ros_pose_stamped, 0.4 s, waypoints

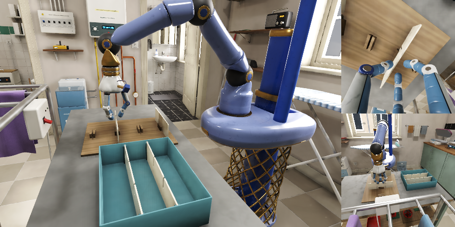R 600 -15 89, 0 1 -100, 100 -4 0, 28, tips 0 -21 147, 19 11 147, -19 11 147. Base. Camera 635 708 353, -32 -88 -34, -94 33 3
pose: {position: {x: 0.5996, y: -0.0148, z: 0.0891}, orientation: {x: -0.720, y: -0.694, z: -0.003, w: 0.004}}
gripper: {position: 0.0277}
thumb: {thumb_x: 0.0000, thumb_y: -0.0210, thumb_z: 0.1469}
index: {index_x: 0.0194, index_y: 0.0113, index_z: 0.1471}
middle: {middle_x: -0.0190, middle_y: 0.0112, middle_z: 0.1469}
base: {forward: 0.0000, left: 0.0000, turn_left: 0.000}

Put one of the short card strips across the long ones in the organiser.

pose: {position: {x: 0.5976, y: -0.0150, z: 0.0644}, orientation: {x: -0.720, y: -0.694, z: -0.004, w: 0.004}}
gripper: {position: 0.0110}
thumb: {thumb_x: 0.0000, thumb_y: -0.0116, thumb_z: 0.1469}
index: {index_x: 0.0119, index_y: 0.0069, index_z: 0.1470}
middle: {middle_x: -0.0114, middle_y: 0.0068, middle_z: 0.1470}
base: {forward: 0.0000, left: 0.0001, turn_left: 0.000}
